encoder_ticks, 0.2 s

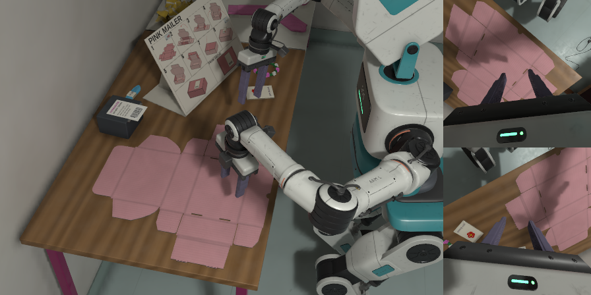R joints 113 49 -101 109 -76 81 -78, 455 -176 154, 12 14 -98, 67 72 19, 62. L joints 108 47 -100 100 -74 81 -91, 486 184 139, 8 -17 -98, -61 77 -18, 62. Torso joints 250. Base. Camera 438 1169 1247, 6 -71 -70, -100 -8 0
3330,2601,902,3289,1187,2965,1161,62,3281,2578,908,3180,1202,2965,1018,62,250,0,0,2048

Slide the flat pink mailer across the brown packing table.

3297,2607,882,3287,1131,2876,1363,42,3249,2609,890,3142,1188,2888,1128,42,252,0,0,2048
